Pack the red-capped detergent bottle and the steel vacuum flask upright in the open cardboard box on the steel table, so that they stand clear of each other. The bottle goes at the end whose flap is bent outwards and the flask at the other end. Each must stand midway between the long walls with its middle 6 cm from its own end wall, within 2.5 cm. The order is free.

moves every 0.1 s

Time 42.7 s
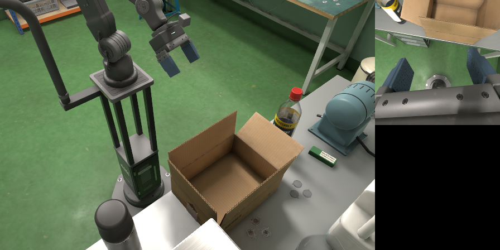C547 R501624422553571454445488417094

R500500500500500500467
R503500500
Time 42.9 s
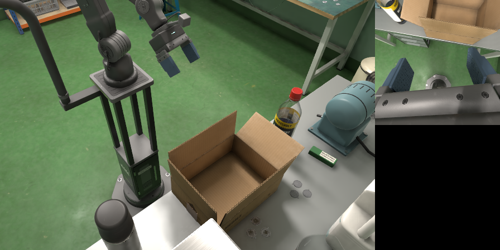C547 R501624422553571454445488417094

R508501500
R518501499501500500500
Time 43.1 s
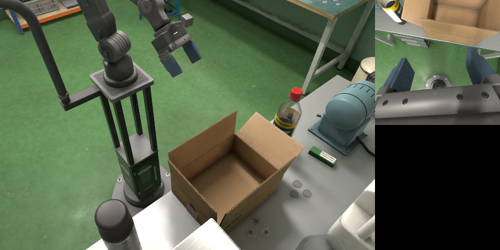C547 R503625421553572454445488417087

R530502499502499500500
R540503499502499500500
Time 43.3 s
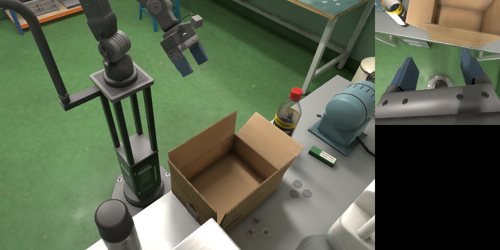C547 R511625421553572456445489417069

R548503498502499500500
R552503498503499500500
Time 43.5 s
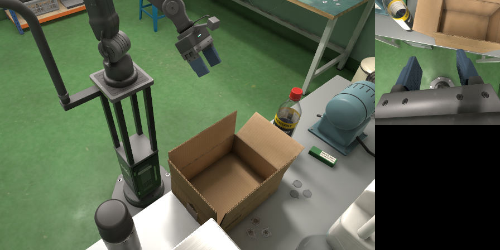C547 R522626421553573457446491416061

R553503498503499500500
R553503498503499500500
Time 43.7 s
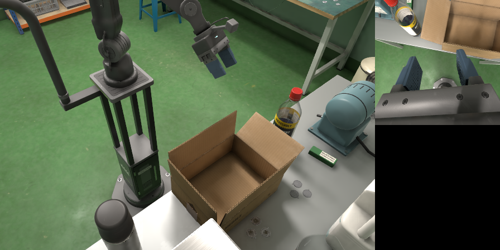C547 R533627420553574459446492416061

R553503498503499500500
R553503498503499500500
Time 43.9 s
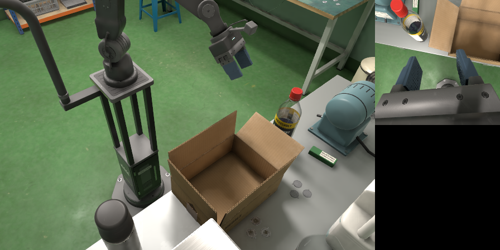C547 R545627420553576462447494415061

R553503498503499500500
R553503498503499499500
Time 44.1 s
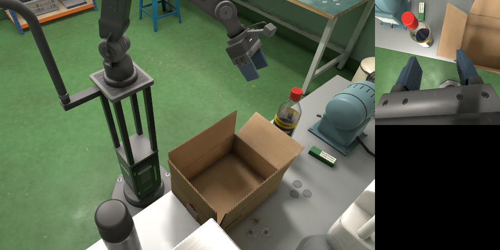C547 R557628419553576464447496415061

R553503498503499499500
R549503498502499500500
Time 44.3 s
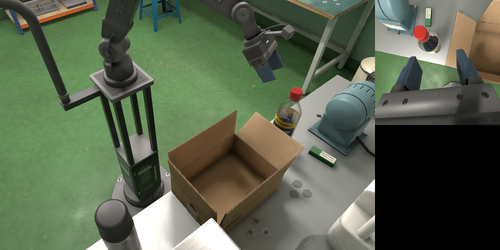C547 R568629419554577466448498415061

R542503498502499500500
R531502499
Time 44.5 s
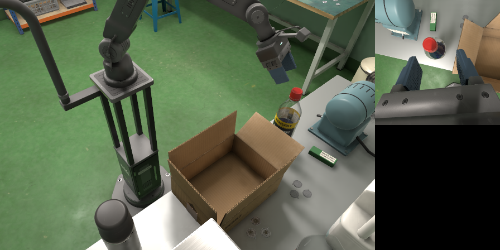C547 R577630418554578467449499414061

R520501499
R511500500
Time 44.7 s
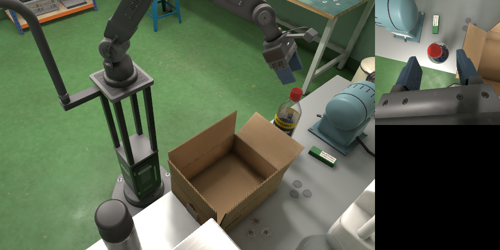C547 R580630418554578467449499414061

hold
R500499500501499500500
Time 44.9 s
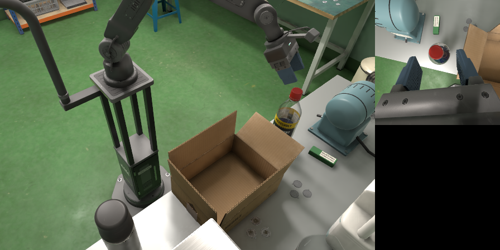C547 R581630418554578467449500414061

hold
R500500499500500500500
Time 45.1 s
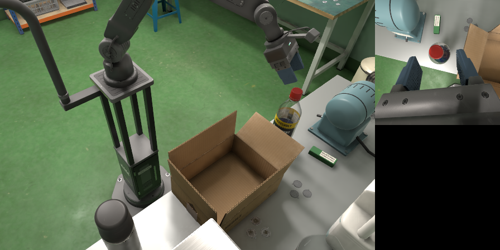C547 R581630418554578468449500414061

hold
hold
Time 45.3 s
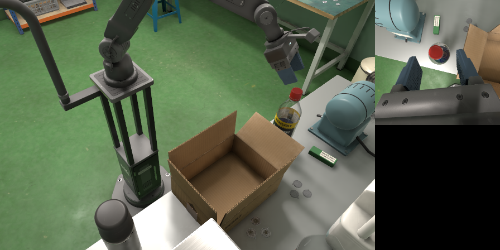C547 R581630418554578468449500414061

R501502500
R503506500
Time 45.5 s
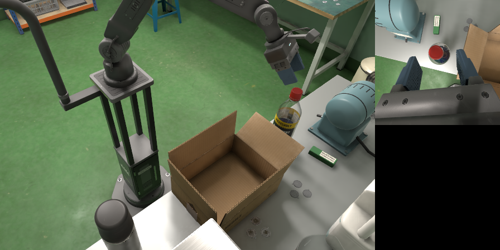C547 R581630418554578468449500414061

R506514499
R510522499500499500500
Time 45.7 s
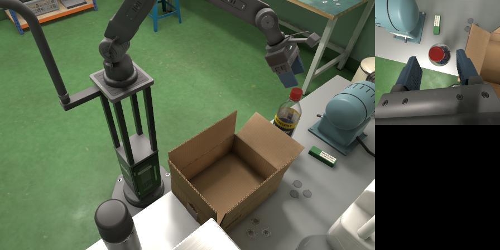C547 R583634418554578468449500414061

R513529498
R514532496
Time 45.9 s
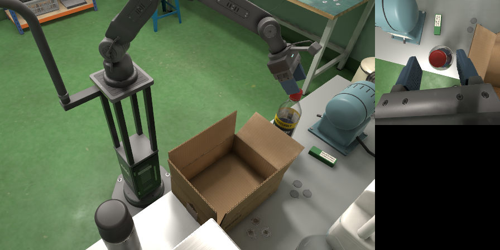C547 R586641417554578468450500414061

R512529495
R509522496
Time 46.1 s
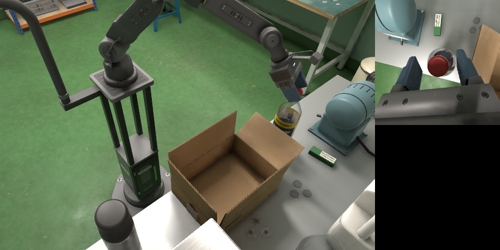C547 R588647416554578468450500414061

R506516497
R504511497
